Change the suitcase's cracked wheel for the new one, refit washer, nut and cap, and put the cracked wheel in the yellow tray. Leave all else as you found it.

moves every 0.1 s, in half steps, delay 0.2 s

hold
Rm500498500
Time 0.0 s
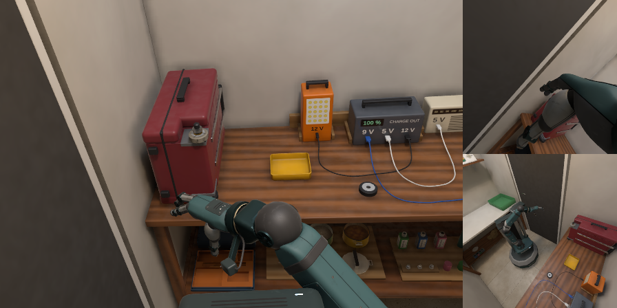C538 R468657388461588528434452558096t515488623i521606624m504606625e560685318

Ri498500500m500481499
Ri496500500m500456485
Ri495500500m501444462
Rm502457456
Ri498500500m502481468
hold
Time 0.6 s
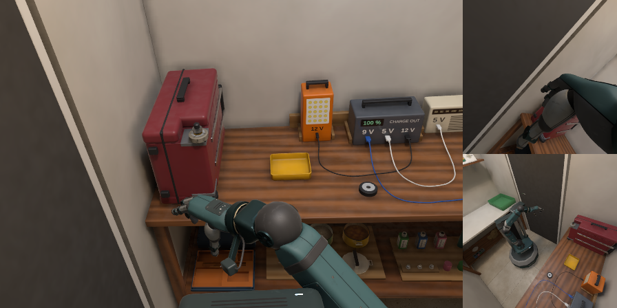C538 R468657388461588528434452558077t515488623i517605624m505554601e560685318

Rm501499493
Rm500500495
B504500505
B514500517
B527501534
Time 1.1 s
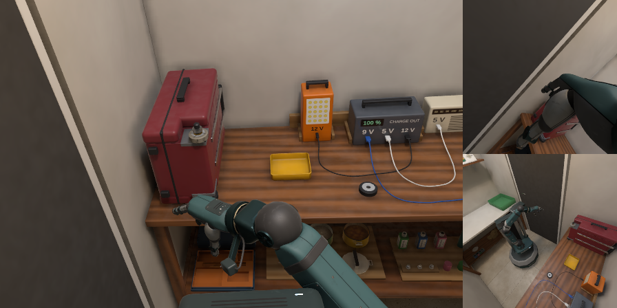C538 R468657388461588528434452558072t515488623i516605624m506544575e560685318

B539502550
R499500498 B548503561
B553503565
B554503566
B551503564
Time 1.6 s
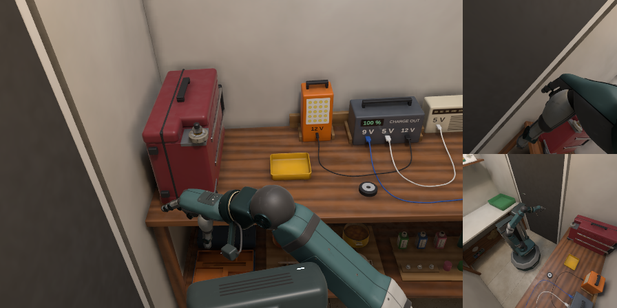C538 R462656392457588521426452547072t515488623i516605624m506544575e564685336

B544502556
B534502542
R500500500 B522501527
B509500510
R500500500
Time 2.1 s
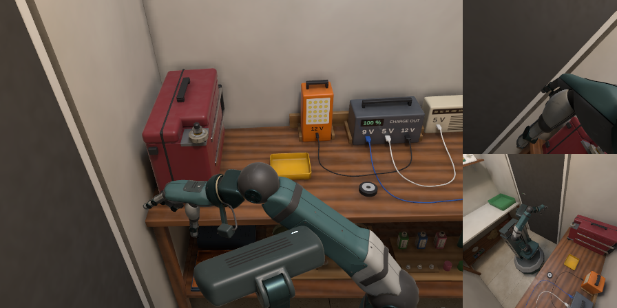C538 R454657397454588512418452530072t515488623i516605624m506544575e565685365

hold
hold
hold
hold
R500496500
R500488500e500490500
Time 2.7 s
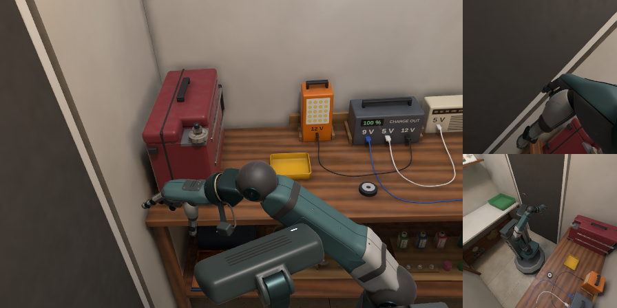C538 R453657398454588512417452530072t515488623i516605624m506544575e564685367

R500482500e502480499
R500476500e502472499
R500470500e502468499
R500462500e502462499
R500456500e500458500
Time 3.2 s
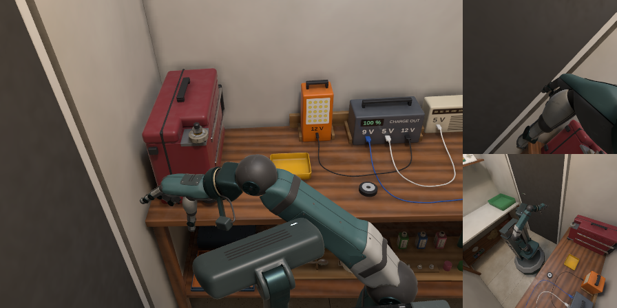C538 R453652398454588512417452530072t515488623i516605624m506544575e564682367

R500452500e496456500
R500448500e492456503
R500452500e494458501
R500458500e500460500
R500460500e502460499
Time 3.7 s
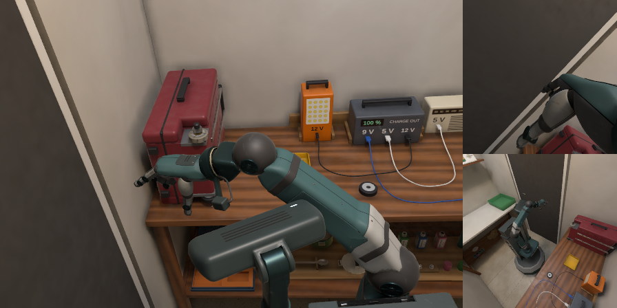C538 R453639398454588512417452530072t515488623i516605624m506544575e563670367

R500460500e502458499
R500458500e502458499
R500456500e500458500
R500456500e498458501
R500460500e500458500
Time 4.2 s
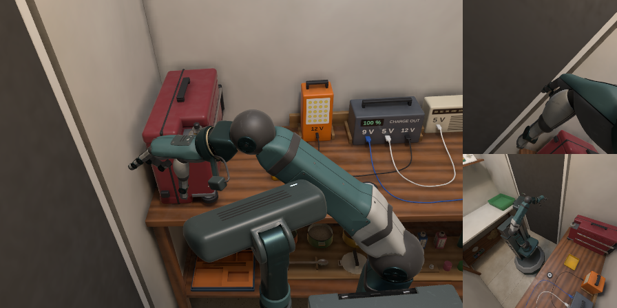C538 R453628398453588512417452530072t515488623i516605624m506544575e563659368

R502458499e500458500
R502458499e500458500
R500460500e502460499
R500462500e502460499
R500460500e502460499
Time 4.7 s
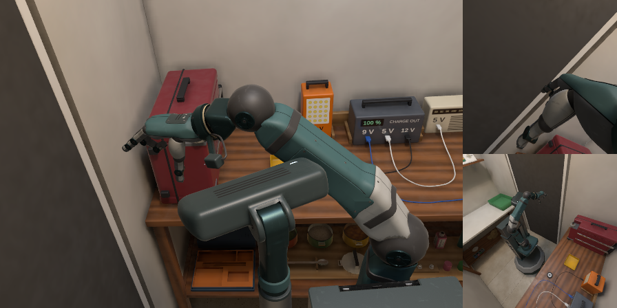C538 R453616398454588512417452530072t515488623i516605624m506544575e563648368

R500456500e498458501
R500458500e500458500
R500460500e502458499
R500458500e500458500
R500458500e500458500
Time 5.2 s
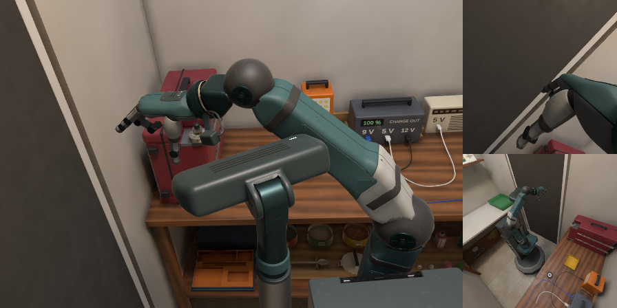C538 R453605398454588512417452530072t515488623i516605624m506544575e563636368

R500458500e500458500
R500460500e502458499
R500458500e500458500
R500456500e500458500
R500458500e500458500
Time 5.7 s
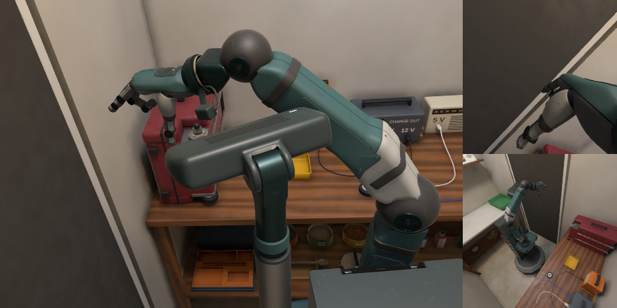C538 R453594398454588512417452530072t515488623i516605624m506544575e563625368

R500460500e502458499
R501456502e500458500
R501456502e500458500
R500458500e500458500
R500458500e500458500
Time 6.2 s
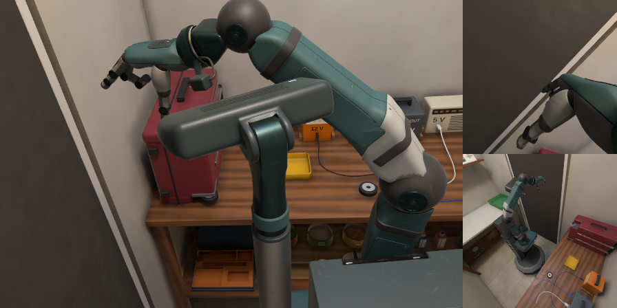C538 R453582398454588512417452530072t515488623i516605624m506544575e563614368

R502458499e500458500
R500460500e502460499
R500460500e502460499
R500464500e503460498
R500468500e508460497
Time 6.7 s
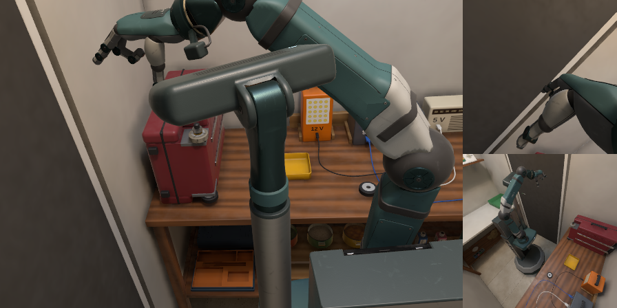C538 R453571398454588512417452530072t515488623i516605624m506544575e563602368

R500476500e508468497
R500484500e503480498
R502490499e500492500
hold
hold
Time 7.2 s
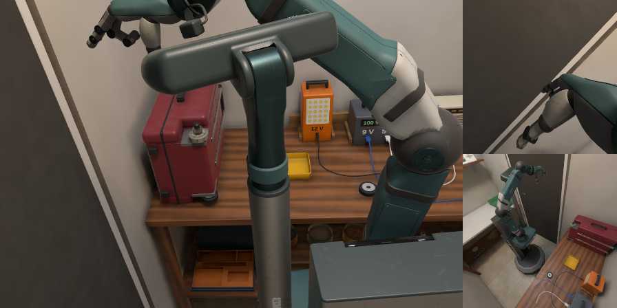C538 R453565398454588512417452530072t515488623i516605624m506544575e565593367

hold
R500506519500504496500t500504501i499496501
R502516537499510494500t500512501i499489501
R502524556499514494500t500511501i500489501
R505530568500518496500t500513500i500487500
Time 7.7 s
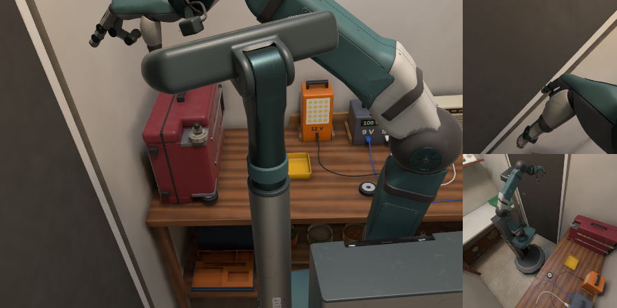C538 R454565400456589513417454532069t515490624i515603625m506544575e564593367

R507536583500522500500t500512500i500487500
R509542593501524502500t500513500i500487500
R509548598503524501500t500514500i500487500
R508552599503522501500t500512500i500488500
R509558598503522501500t500510500i500488500
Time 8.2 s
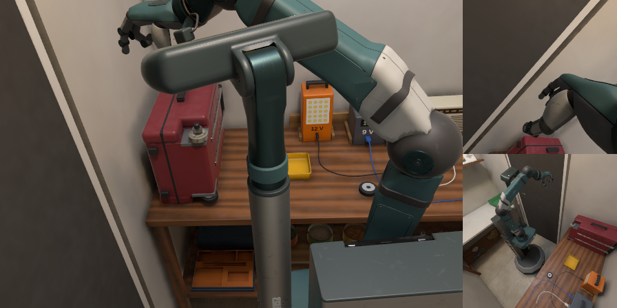C538 R455575420460589520424455547038t515510624i515582625m506544575e562593365

R512562594503520501500t500509500i500495500
R511568590503518501500t500503500i500496500
R510572588503518501500t500509498i501488497m500500499
R511574585504516500500t500502500i500498500m500499500
R510578581504514500500t501515496i502486496m500500499
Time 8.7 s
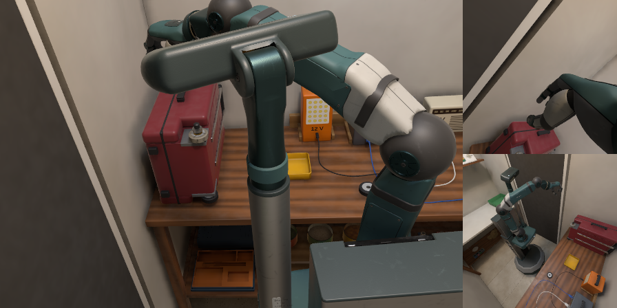C538 R456592445464589528434454560019t515523624i515570625m506544574e560593363

R511580578502514499500t500499501i499505502m500500501
R510582576498514497500
R509582575493512493500
R506584574487510487500
R506584574482510483500
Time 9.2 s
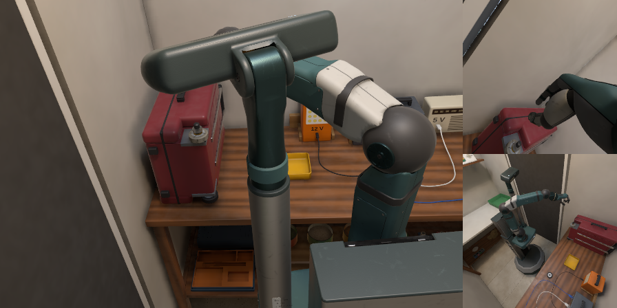C538 R458613465469590532441456568013t515527624i515567626m506543575e554592366

R506582574478510480500
R507580571478508480500
R506576567477508482500
R506568555477506482500
R505560546478504483500
